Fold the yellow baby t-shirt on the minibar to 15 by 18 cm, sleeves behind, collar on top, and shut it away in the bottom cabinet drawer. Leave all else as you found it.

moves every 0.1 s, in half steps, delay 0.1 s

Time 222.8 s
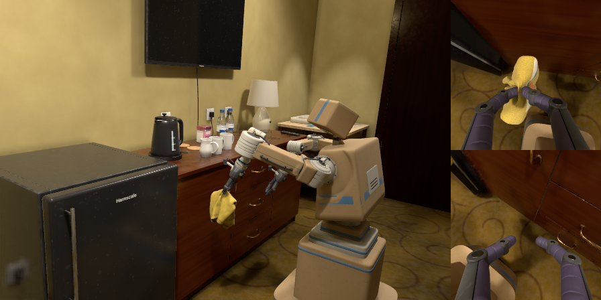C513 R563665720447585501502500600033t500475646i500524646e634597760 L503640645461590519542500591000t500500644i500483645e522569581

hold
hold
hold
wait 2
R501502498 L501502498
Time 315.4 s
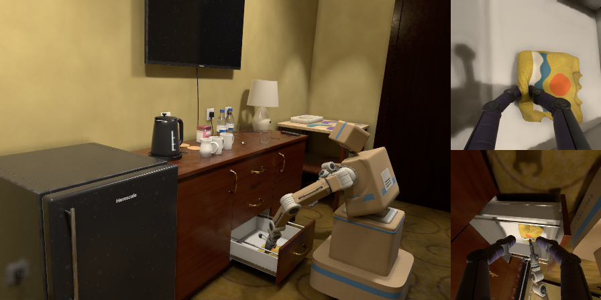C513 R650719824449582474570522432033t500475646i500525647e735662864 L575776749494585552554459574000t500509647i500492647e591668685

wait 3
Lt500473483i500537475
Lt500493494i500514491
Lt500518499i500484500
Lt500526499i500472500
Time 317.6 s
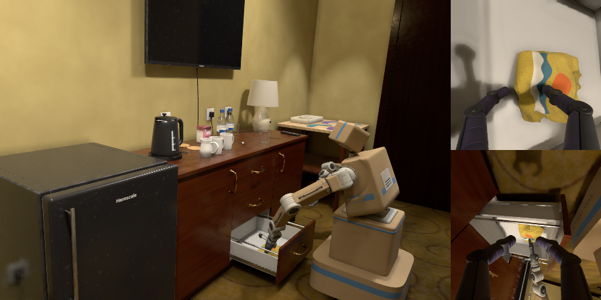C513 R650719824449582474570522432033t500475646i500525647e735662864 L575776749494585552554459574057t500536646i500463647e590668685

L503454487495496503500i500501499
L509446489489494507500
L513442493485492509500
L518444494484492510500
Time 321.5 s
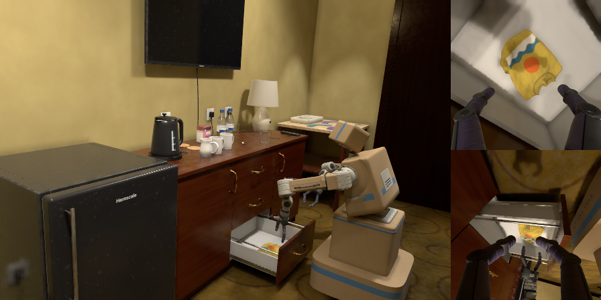C513 R650719824449582474570522432033t500475646i500525647e735662864 L594749760492599512480487597108t500563646i500438647e587652707

L504516527505472484500
L504516527505472484500
L506516528505472484500
L504518527505472484500
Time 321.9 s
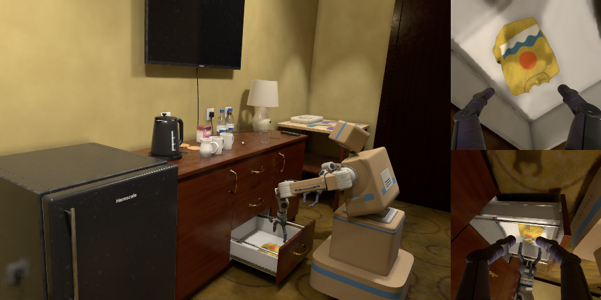C513 R650719824449582474570522432033t500475646i500525647e735662864 L594753766501599514458488590108t500563646i500438647e590656709

L506518525505472484500
L504520524504470485500
L507522521504470485500
L505526517504472485500
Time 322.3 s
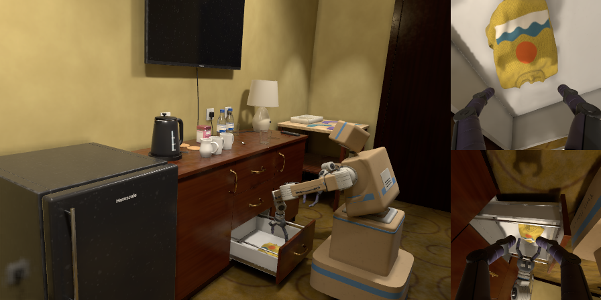C513 R650719824449582474570522432033t500475646i500525647e735662864 L596758772509598518439491579108t500563646i500438647e593661713

L503528512506474487500
L503534510505482491500
L505540507504490495500
L503544502502494497500
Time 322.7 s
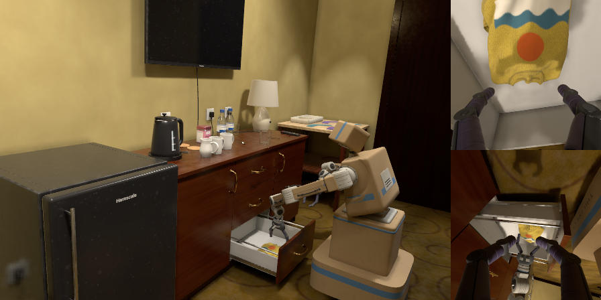C513 R650719824449582474570522432033t500475646i500525647e735662864 L596765775515596523425496566108t500563646i500438647e598666715

L502544501501496498500
L503536500
L501524498
hold
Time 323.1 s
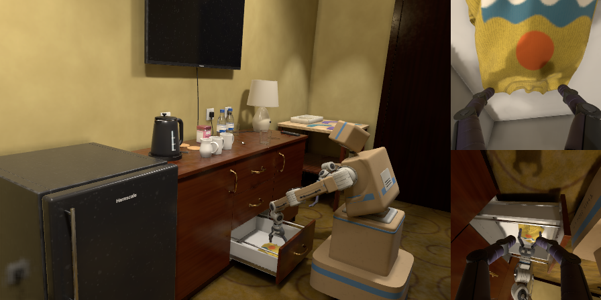C513 R650719825449582474570522432033t500475646i500525647e735662864 L597774776517596524423497564108t500563646i500438647e605671721

L501500498
hold
hold
hold
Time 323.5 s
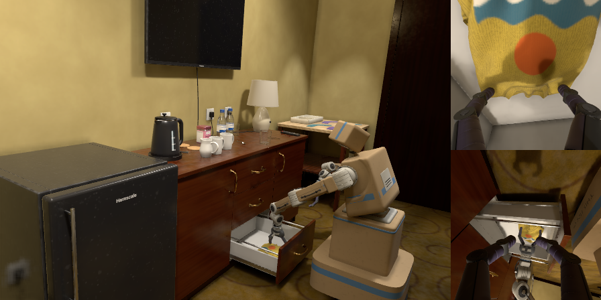C513 R650719824449582474570522432033t500475646i500525647e735662864 L597776776516596524423497564108t500563646i500438647e608672723

hold
L504494495
hold
L501494496
hold
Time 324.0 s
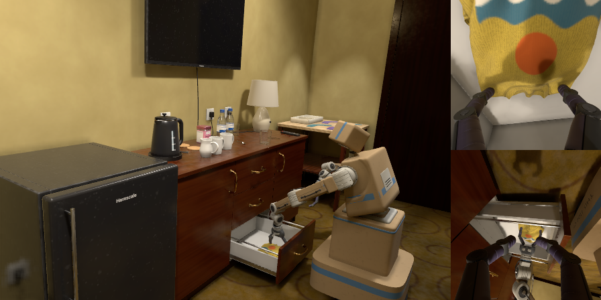C513 R650719824449582474570522432033t500475646i500525647e735662864 L597776776516596524423497564108t500563646i500438647e607672723

L502494497
hold
L502496497
L502500497
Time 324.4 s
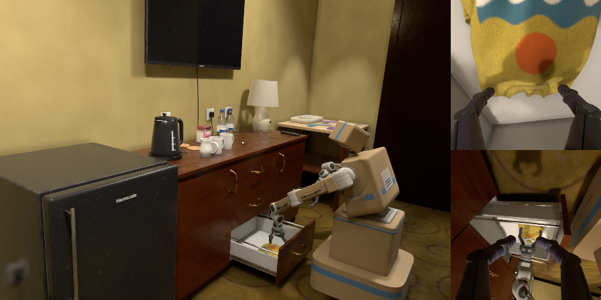C513 R650719824449582474570522432033t500475646i500525647e735662864 L597776776516596524423497564108t500563646i500438647e607672722

hold
L502500497
L502500497
L504502498
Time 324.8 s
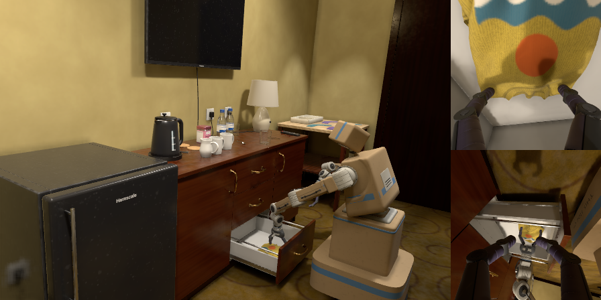C513 R650719824449582474570522432033t500475646i500525647e735662864 L597777775516596524423497564108t500563646i500438647e608673723

L502500497
L502500497
hold
hold
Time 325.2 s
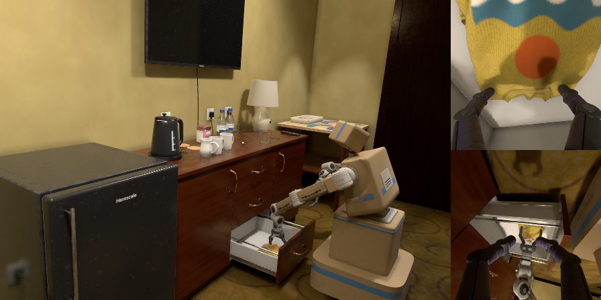C513 R650719824449582474570522432033t500475646i500525647e735662864 L597778775516596524423497564108t500563646i500438647e610673724

L502496497
hold
hold
hold
L504498495500498497500t500486500i500512500
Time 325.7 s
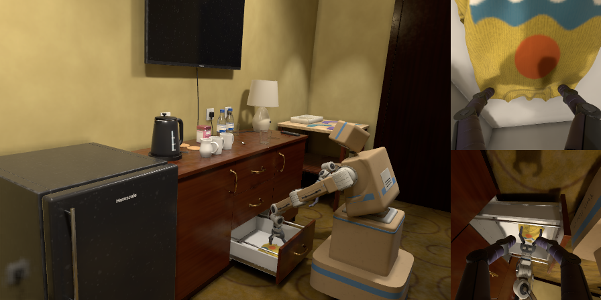C513 R650719824449582474570522432033t500475646i500525647e735662864 L597778776516596524423497564108t500563646i500438647e610674725

L501498496498496496500
L500496497i500512500
L500494497500498500500i500505500
L501494496t500504500
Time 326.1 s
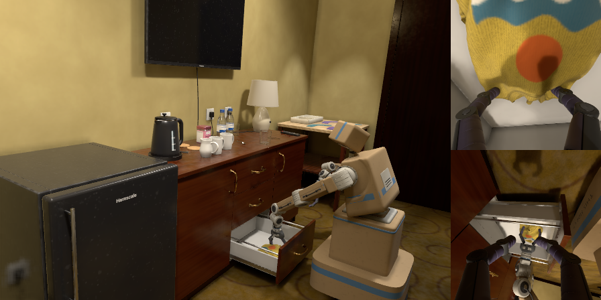C513 R650719825449582474570522432033t500475646i500525647e735662864 L597779775518596523422499563084t500550646i500449647e614674728

L499496494t500495501i500520499
L498496496t500479499i500539493e497500498
Lt500467495i500548486e494500495
L499494494t500475494i500532489
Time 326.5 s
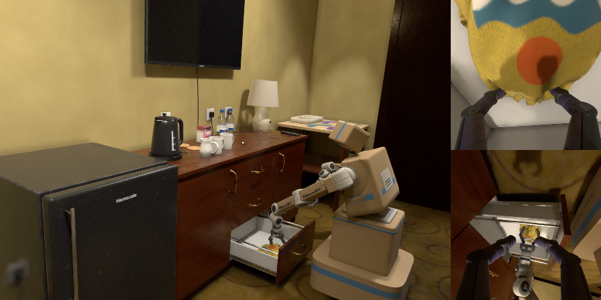C513 R650719824449582474570522432033t500475646i500525647e735662864 L596779775517596524422499562059t500543647i500468646e614674728

Lt500483495i500516496
L498494496t500495500i500500505
Lt500500502i500494507
L501494496t500502503i500494506
